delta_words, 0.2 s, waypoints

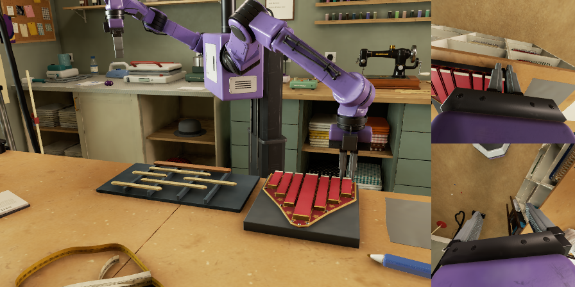R -362 94 1404, 0 100 0, 23 0 -97, 94. L 318 369 846, 0 100 0, 94 0 -34, 11. Camera 408, -1 31 95, 100 3 0

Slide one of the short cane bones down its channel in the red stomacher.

R right 0 L up 1 tipaway 0 open 1
